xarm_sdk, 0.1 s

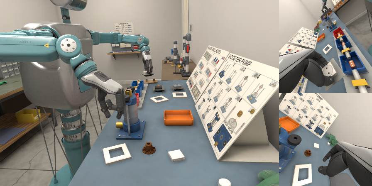R 422 -472 154, 0 1 -100, 97 -25 0, 10, tips 15 29 124, 16 64 125, 6 43 74. L 459 282 126, 0 0 -100, -42 91 0, 40, tips 15 -19 124, 21 -73 125, 4 -74 125. Base. Camera 580 -957 382, -14 94 -31, 99 13 -7
right.set_servo_cartesian([421.8, -472.1, 153.8, -180.0, -0.5, 75.5])
right.set_gripper_position(92)
right.move_thumb(15.1, 28.6, 124.5)
right.move_index(15.6, 64.4, 125.2)
right.move_middle(6.1, 43.5, 74.2)
left.set_servo_cartesian([459.0, 282.3, 126.3, 179.9, -0.2, -155.2])
left.set_gripper_position(351)
left.move_thumb(15.2, -19.0, 124.2)
left.move_index(21.3, -73.3, 125.2)
left.move_middle(4.2, -74.0, 124.9)
base.move(0.0, 0.0, 0.0)

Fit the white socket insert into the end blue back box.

right.set_servo_cartesian([421.8, -472.2, 153.7, -180.0, -0.5, 75.5])
right.set_gripper_position(91)
right.move_thumb(15.3, 28.6, 124.5)
right.move_index(15.4, 65.0, 126.0)
right.move_middle(5.7, 43.6, 74.2)
left.set_servo_cartesian([427.5, 262.4, 134.3, 180.1, -0.6, -164.7])
left.set_gripper_position(223)
left.move_thumb(17.1, -39.2, 120.1)
left.move_index(20.9, -59.9, 122.3)
left.move_middle(4.2, -66.8, 123.1)
base.move(0.3, -0.1, 0.0)
